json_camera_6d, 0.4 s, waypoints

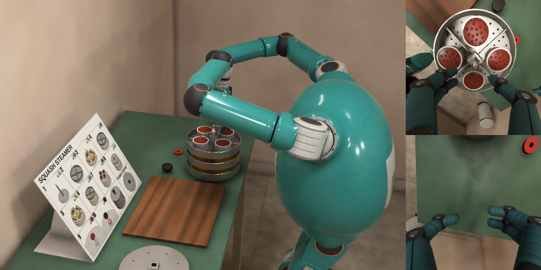R 40 -86 2176, -3 87 49, -100 2 -10, 45, tips 0 -32 130, 12 31 131, -12 31 131. L 61 -45 1928, -2 87 50, -54 -43 72, 55, tips 0 37 146, 12 -36 147, -12 -36 147. Base. Camera 1097, 2 -87 -49
{"right": {"position": [0.040, -0.086, 2.176], "rotation": [0.095, 0.487, -0.868, -0.995, 0.022, -0.096], "gripper": 0.045, "thumb": [0.000, -0.032, 0.130], "index": [0.012, 0.031, 0.131], "middle": [-0.012, 0.031, 0.131]}, "left": {"position": [0.061, -0.045, 1.928], "rotation": [-0.840, 0.255, -0.479, -0.542, -0.426, 0.724], "gripper": 0.055, "thumb": [0.000, 0.037, 0.146], "index": [0.012, -0.036, 0.147], "middle": [-0.012, -0.036, 0.147]}, "base": [0.000, 0.000, 0.000]}

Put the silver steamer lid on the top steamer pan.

{"right": {"position": [0.040, -0.086, 2.176], "rotation": [0.094, 0.488, -0.868, -0.995, 0.022, -0.096], "gripper": 0.046, "thumb": [0.000, -0.032, 0.130], "index": [0.012, 0.030, 0.131], "middle": [-0.012, 0.031, 0.131]}, "left": {"position": [-0.004, 0.011, 1.864], "rotation": [-0.886, 0.213, -0.412, -0.463, -0.445, 0.767], "gripper": 0.047, "thumb": [0.000, 0.032, 0.145], "index": [0.012, -0.032, 0.146], "middle": [-0.012, -0.032, 0.146]}, "base": [0.000, 0.000, 0.000]}
